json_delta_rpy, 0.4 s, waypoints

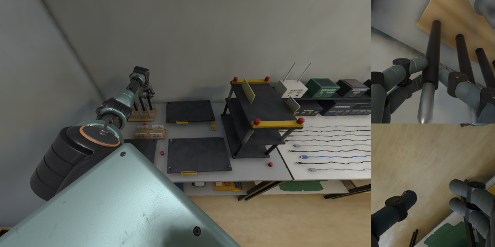R 227 -301 812, 9 -15 -98, 21 97 -13, 36, tips 0 -27 145, 12 26 147, -12 26 147. L 506 740 950, 16 31 -94, -94 32 -6, 9, tips 0 13 145, 12 -14 146, -12 -12 146. Base. Head 40 50. Camera 111 51 1542, 49 41 -77, 64 -77 0

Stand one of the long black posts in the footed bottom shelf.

{"right": {"position": {"x": -0.2, "y": 0.0, "z": 0.1}, "rotation": {"roll": 0.1, "pitch": -0.1, "yaw": 0.0}, "grip": 0.29, "thumb": {"thumb_x": 0.0, "thumb_y": -0.3, "thumb_z": 0.1}, "index": {"index_x": 0.0, "index_y": 0.5, "index_z": 0.1}, "middle": {"middle_x": 0.0, "middle_y": 0.5, "middle_z": 0.1}}, "left": {"position": {"x": 6.0, "y": -47.0, "z": 52.8}, "rotation": {"roll": 0.0, "pitch": -0.6, "yaw": -1.7}, "grip": 0.00, "thumb": {"thumb_x": 0.0, "thumb_y": -9.5, "thumb_z": -3.4}, "index": {"index_x": 0.0, "index_y": 9.1, "index_z": -3.0}, "middle": {"middle_x": 0.0, "middle_y": 6.5, "middle_z": -2.0}}, "base": {"forward": 0.0, "left": -0.1, "turn_left": 0.0}}
